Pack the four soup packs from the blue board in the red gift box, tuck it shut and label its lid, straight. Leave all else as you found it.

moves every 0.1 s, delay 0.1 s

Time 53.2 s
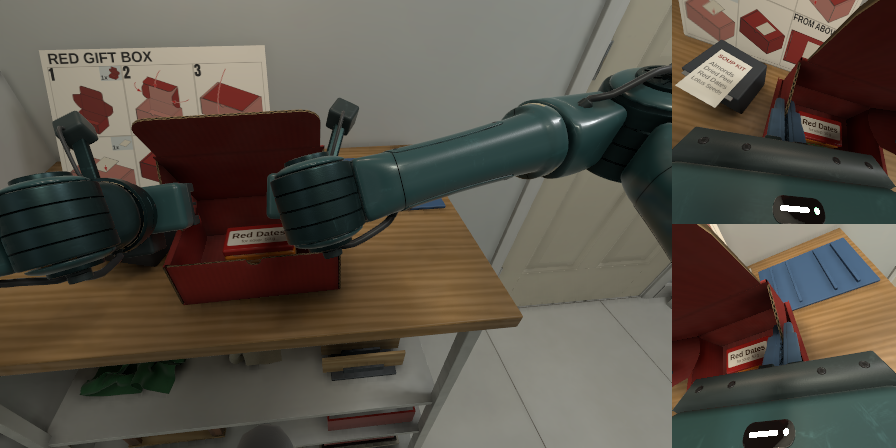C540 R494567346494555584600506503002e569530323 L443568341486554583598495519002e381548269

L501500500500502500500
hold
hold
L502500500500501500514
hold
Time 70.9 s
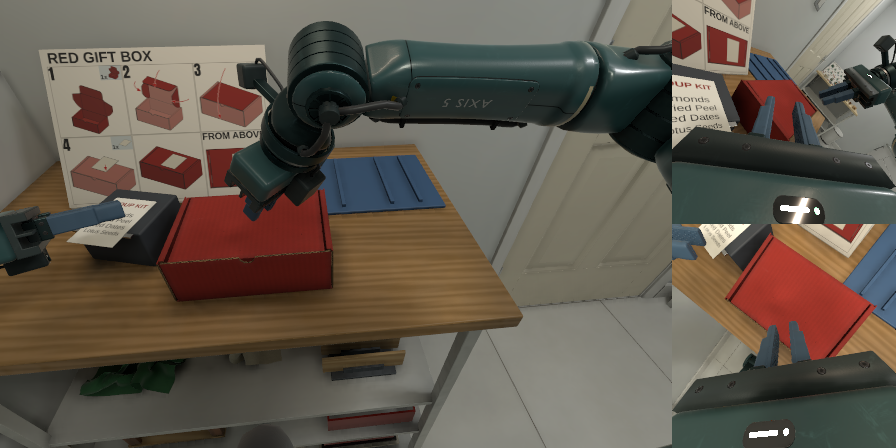C540 R475565338456585529555500584016e574525321 L424566336576509564559450437026e371567227

R510498525497497495500e500499500 L469506492486491477500
R509498524497496496500e499499500 L470507492486491478500
R510498524497496496500e497501501 L471507492487492478500
R509498523498497496500e496501501 L472508494486494478500
R508498520498497496500 L474510496484496479500
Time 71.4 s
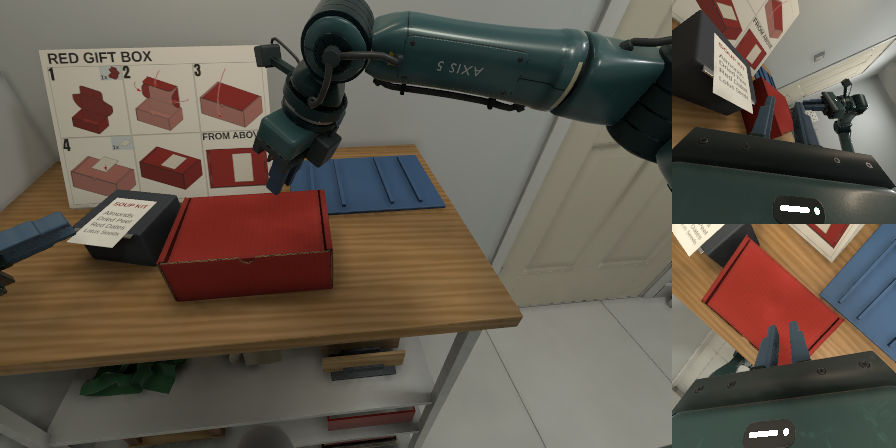C540 R479564351461589522549500587016e573525321 L408570332566497575539416462026e371566216

R506499513 L481513500483500482500
R502499506499499499500 L488516504483504484500
R500500502 L492517507482508484500
L494518508481509485500
L495515506485508489500
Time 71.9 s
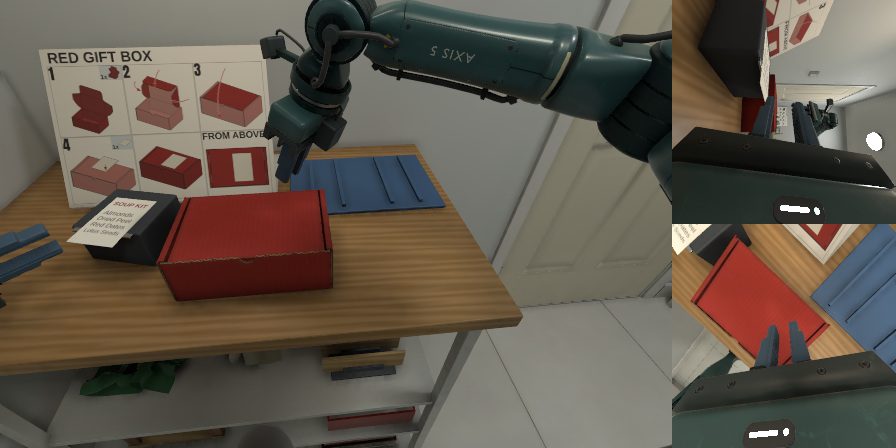C540 R481563354463591520548500588016e572525321 L401578334571499570507401491026e371567222

L497510504490505492500
L499505502495502496500
hold
L500500500
hold
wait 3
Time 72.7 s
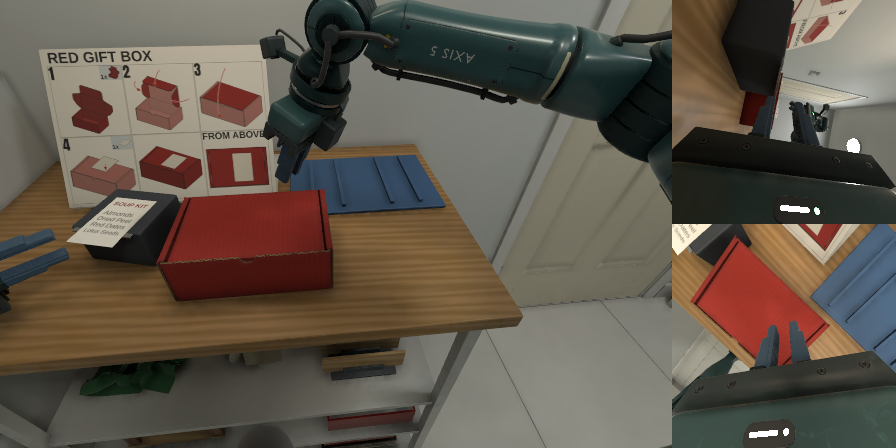C540 R481563354463591520548500588016e572525321 L400580335574500567500400500026e371568225

hold
R501500500
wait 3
L501503502
L504506504
L507507507
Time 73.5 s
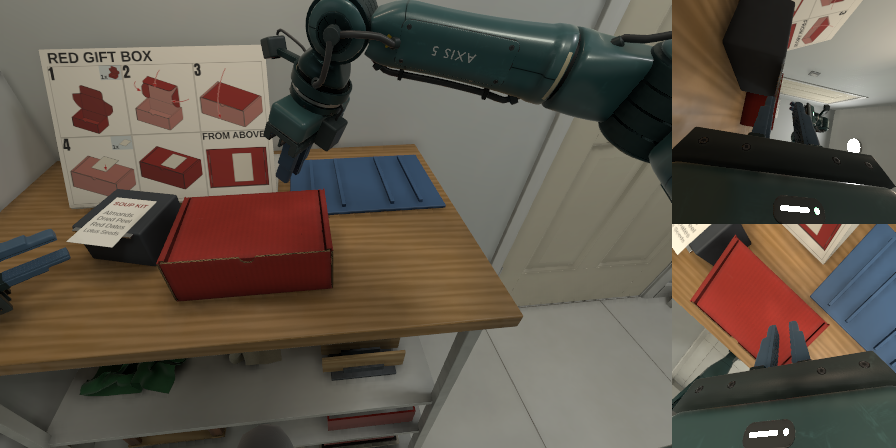C540 R481563354463591520548500588016e572525321 L401581336574500567500400500026e372569226

L510506509
L511504510
L510501510
L508500507
L506500505
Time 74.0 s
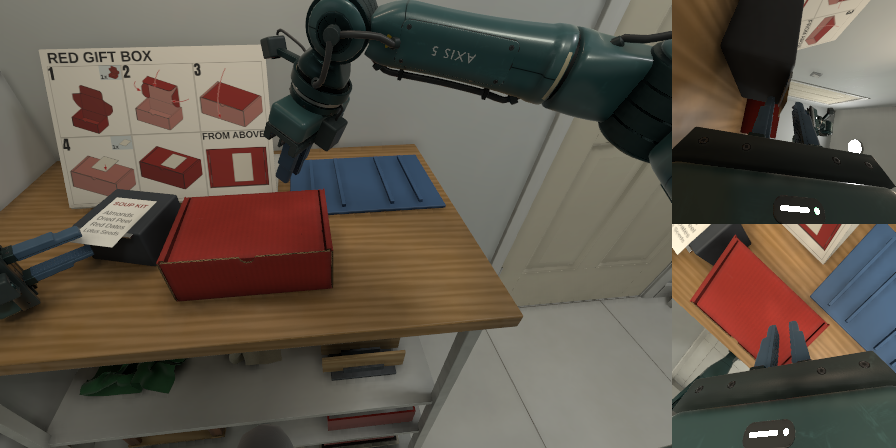C540 R481563354463591520548500588016e572525321 L406583341574500567500400500026e373573230

hold
hold
hold
L500500500500500500474
hold
hold
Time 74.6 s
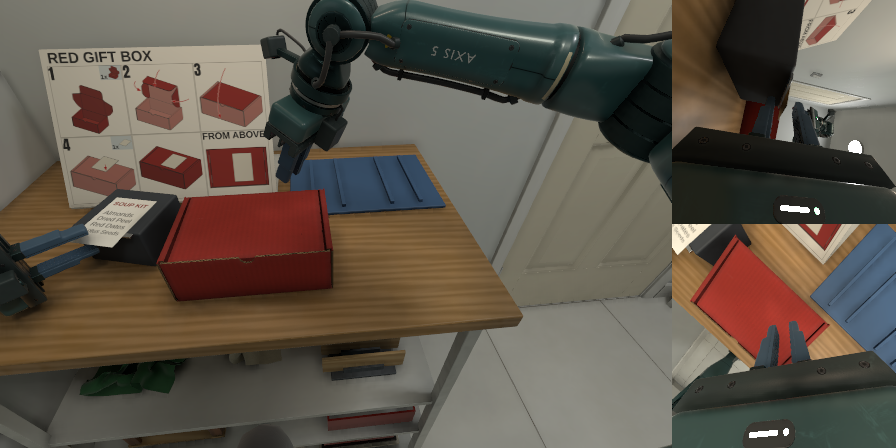C540 R481563354463591520548500588016e572525321 L407583341574500567500400500017e374573231

hold
hold
hold
hold
hold
L500497499501500500500
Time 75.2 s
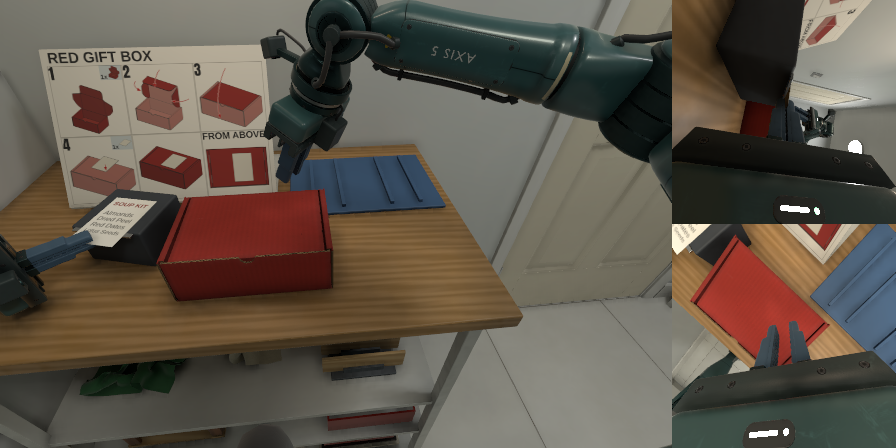C540 R481563354463591520548500588016e572525321 L407583341574500567500400500000e373573231

L500493498502500500500
L502486496504500499500
L504479495506500499500
L509476497507500499500
L514475499507499499500
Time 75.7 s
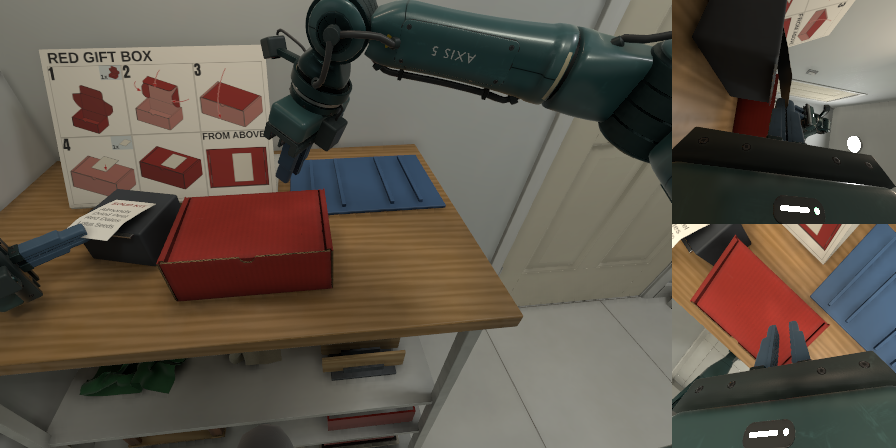C540 R481563354463591520548500588016e572525321 L408576340574495567499400493000e373572229

L522481499505497499500
L530488498503496499500
L536494498502495499500
L539497498501494499500
L540499498500494500500
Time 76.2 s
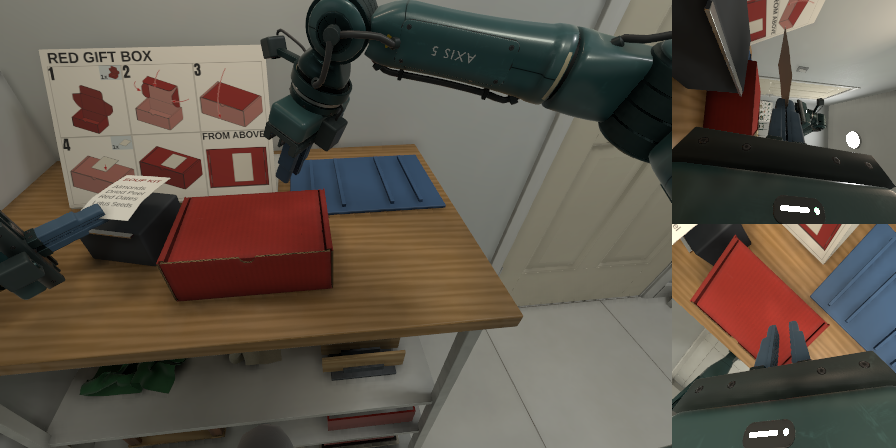C540 R481563354463591520548500588016e572525321 L423569339570489571499401486000e374574226

L541499498500494500500
L541499498500494500500
L541499498500494500500
L540499498500494500500
L539500498500494500500
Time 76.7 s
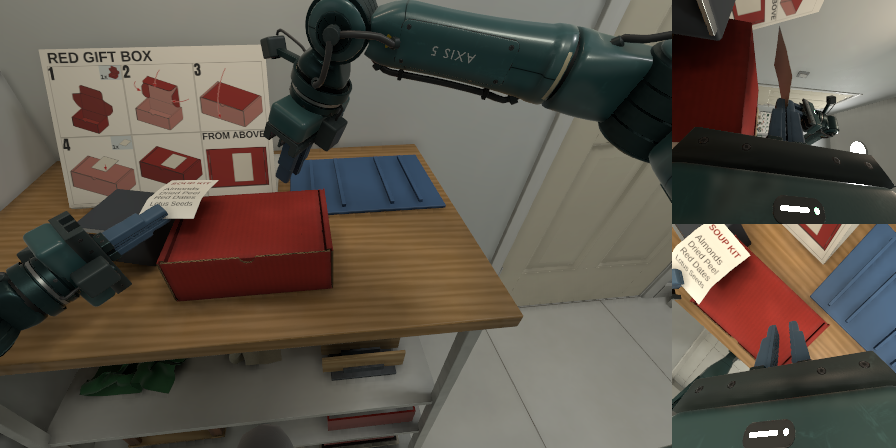C540 R481563354463591520548500588016e572525321 L445569339561489578500401486000e377579230

L538501499499495500500
L536502499497496500500
L534503498496498500500
L533505498495499499500
L526505498495500499500
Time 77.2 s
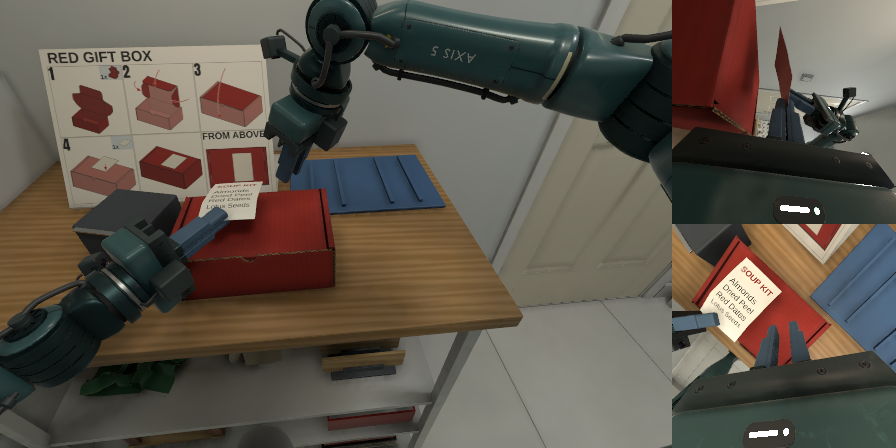C540 R481563354463591520548500588016e572525321 L465570338555493583501400490000e381583242

L517503499497500500500
L508501499498500500500
L503501500499500500500
L500500500
hold
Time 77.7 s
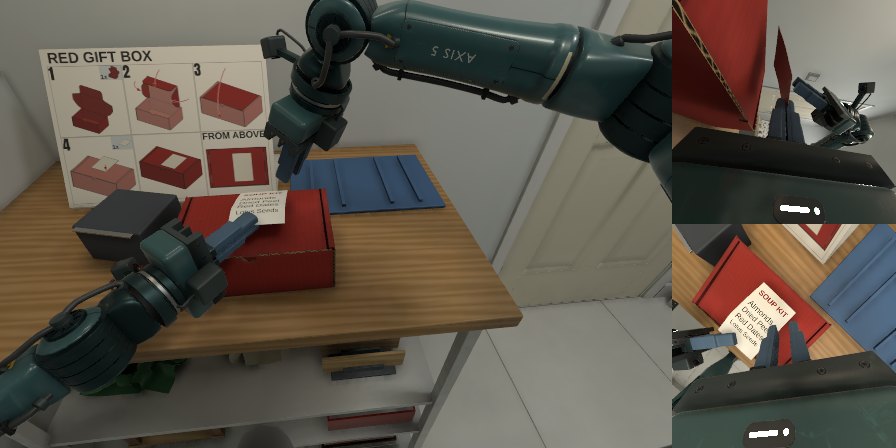C540 R481563354463591520548500588016e572525321 L471571338555496584500400495000e383583246

R499500500 L500500500
R497502500 L500502501498500500500
R495505501500500499500 L500503501497500500500
R492509503499500498500 L500505502495500499500
R489512504499500498500 L501507502492499499500
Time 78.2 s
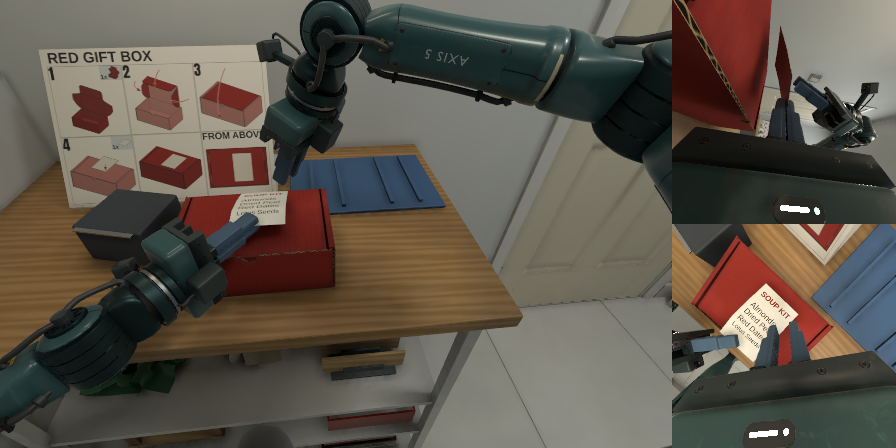C540 R479565355464591519548500588016e570525322 L471572339555499584500400499000e382582247

R487513504499500498500 L501508503491499499500
R487513504 L502508502492500499500
R488512503500500499500 L501508502492500500500
R490513502499499498500 L501506501493499500500
R493512502 L500503501496499500500
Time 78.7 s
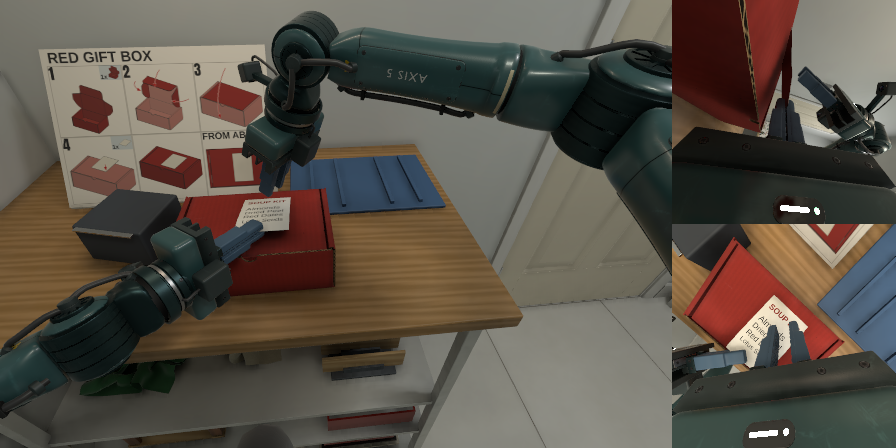C540 R472572357467593518547500588016e562528323 L472576340553511584498401514000e381577251

R495512501 L501502501498500500500
R497513500
R498512500 L500500500
R498509500
R499506500
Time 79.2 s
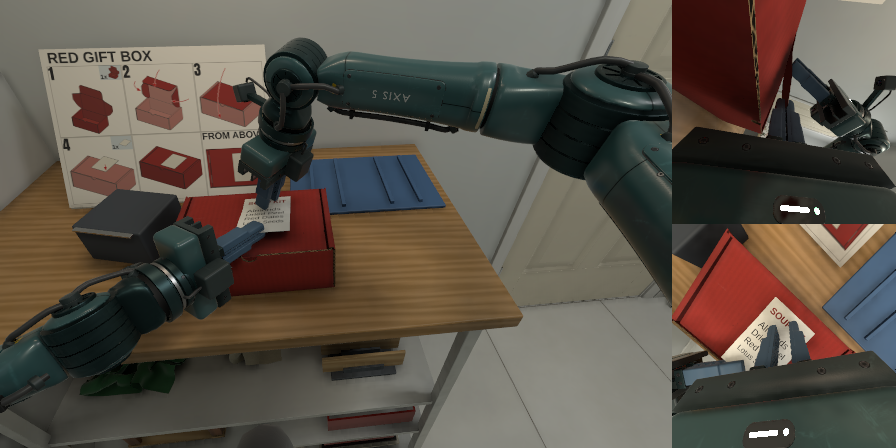C540 R471578357467593517547500588016e560531324 L472577340553512584498401516000e381577252

hold
R500502500
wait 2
R500501500
R500502500
R500503500
hold
R500503500
hold
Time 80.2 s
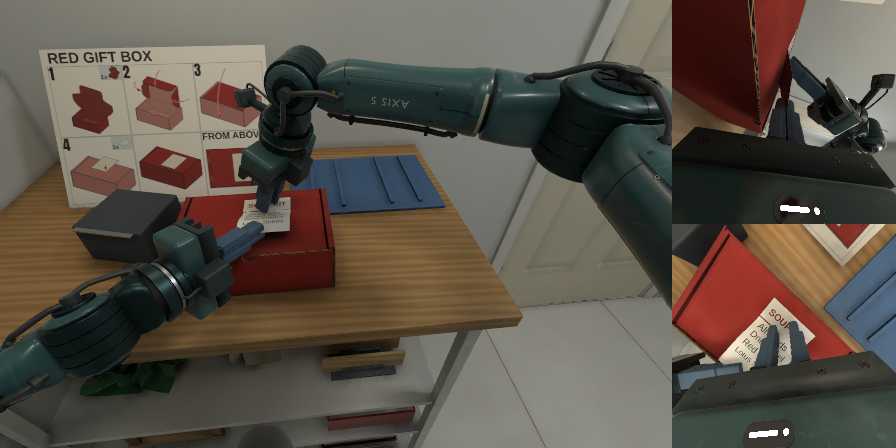C540 R471579357467593517547500588016e560531324 L472577340553512584498401516000e381577252

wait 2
L500500500500500499513
R500504500
hold
R500503500 L500500501
hold
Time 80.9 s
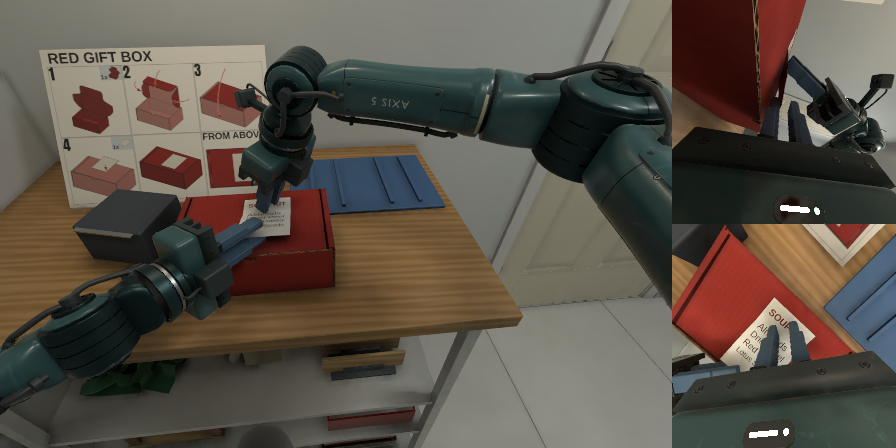C540 R471579357467593518547500588016e560531324 L472577340554512584498401516013e381577252

R500504500 L500499501
L500498500
R500503500 L499498499
L496499495
R500504500 L491498487
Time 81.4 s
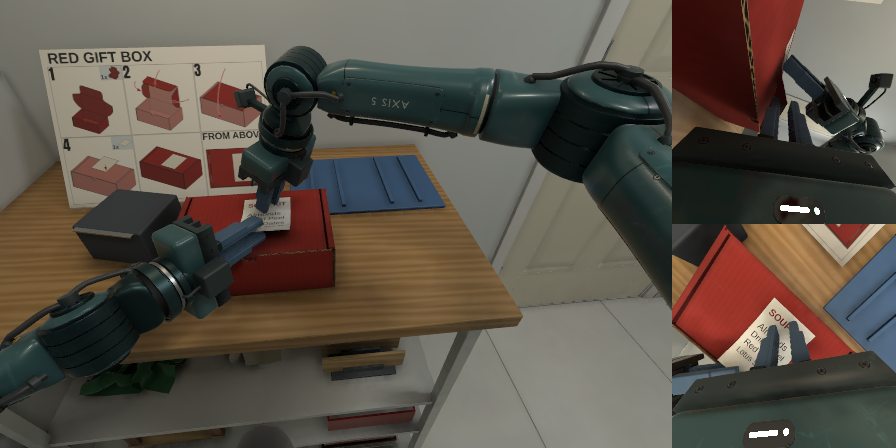C540 R471579357467593518547500588016e560531324 L472576339553512584498401516013e380576251

L488498482
R500503500 L489499481
L494504483499498500500
R500504500 L501510487499496501500
L508517491498495501500
